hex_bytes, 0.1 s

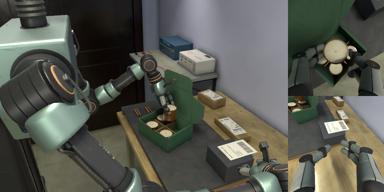R 331 559 557, 10 59 80, 99 -17 0, 24, tips 0 -21 145, 12 20 146, -12 20 147. L 101 570 947, 40 92 -7, -17 -1 -98, 56, tips 0 37 145, 12 -36 146, -12 -36 147. Base. Camera 772, -1 47 88, 100 3 0

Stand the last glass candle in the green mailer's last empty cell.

7F98037FC800800800CF380080080080080080080080080085083984684680F776AD4800800800800800800800800800800800800
